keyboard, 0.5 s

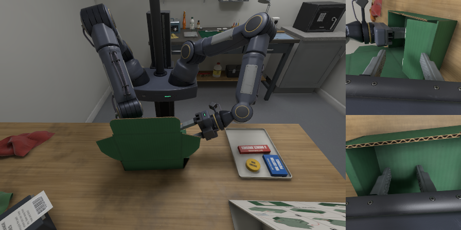R -152 547 402, 0 100 -1, 100 0 2, 46. L 29 452 409, -91 42 -4, 42 91 1, 64. Base. Camera 1422, -2 65 76, 100 2 0

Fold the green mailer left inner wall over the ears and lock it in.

R> s1 L> d11 r13 s1 i1 l4 z26
